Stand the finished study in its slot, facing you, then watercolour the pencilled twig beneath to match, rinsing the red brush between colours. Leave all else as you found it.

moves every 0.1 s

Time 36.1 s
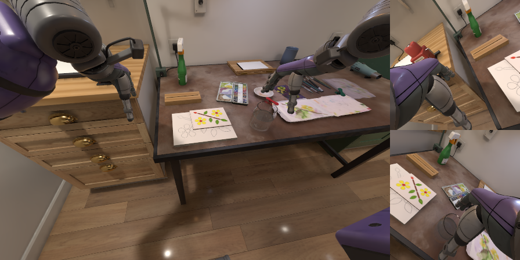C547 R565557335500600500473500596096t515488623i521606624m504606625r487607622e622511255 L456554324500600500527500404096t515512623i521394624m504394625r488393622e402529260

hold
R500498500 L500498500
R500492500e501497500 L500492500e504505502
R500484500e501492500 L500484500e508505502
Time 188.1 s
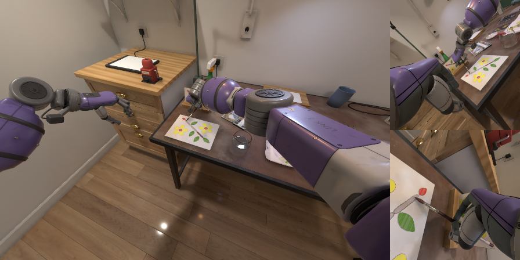C547 R505613399540587530434504575000t518537606i519554608m506545563r490543556e543549308 L433582341521596519431528433032t515477624i521430626m504430625r487429622e399561247

R504500492e516495502
R511500485
R515500481
R515501481
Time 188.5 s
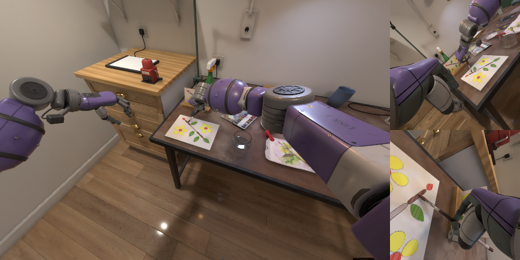C547 R509613392540586531434503575000t518537606i519554607m506545563r490543556e553547308 L433582341521596519431528433032t515477624i521430626m504430625r487429622e398561247

R512500483
R511500484
R511500484
R513500482
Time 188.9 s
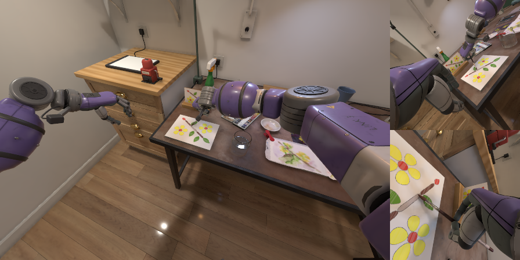C547 R514613385540586531434503575000t518537606i519554607m506545563r490543556e564546307 L433582341521596519431528433032t515477624i521430626m504430625r487429622e398561247

R514500482
R514501482e522496495
R512501483
R511500484
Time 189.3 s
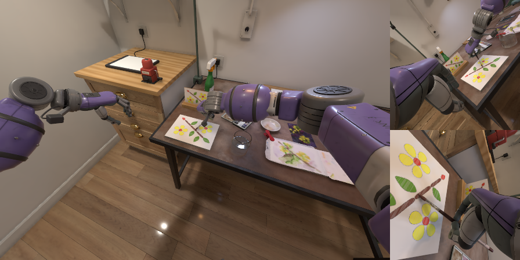C547 R520613378540586531434503575000t518537606i519554607m506545563r490543556e574545304 L433582341521596519431528433032t515477624i521430626m504430625r487429622e398561247

R512500484
R514500483
R514500482
R512499482
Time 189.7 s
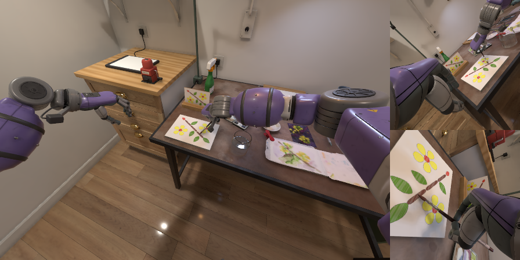C547 R525613370540586531434503575000t518537606i519554607m506545563r490543556e582545301 L433582341521596519431528433032t515477624i521430626m504430625r487429622e398561247

R506495488
R501489495
R499484499
R499483500e502489501
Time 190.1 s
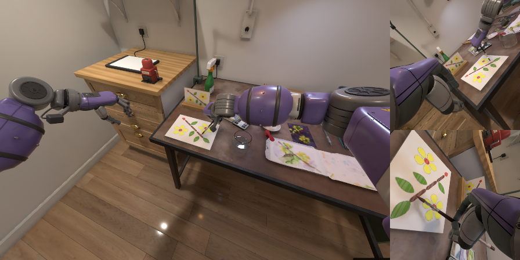C547 R526608368540586531434504575000t518537606i519554607m506545563r490543556e585543300 L433582341521596519431528433032t515477624i521430626m504430625r487429622e398561247

R499489500
hold
R500500500
hold
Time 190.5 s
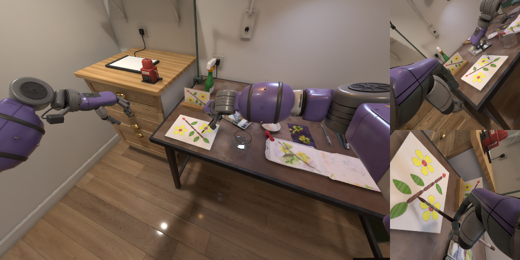C547 R526606368540586531434504575000t518537606i519554607m506545563r490543556e586541300 L433582341521596519431528433032t515477624i521430626m504430625r487429622e398561247

R500498500
R501489499500500499500
R503478498499500498500
R509469495499501493500
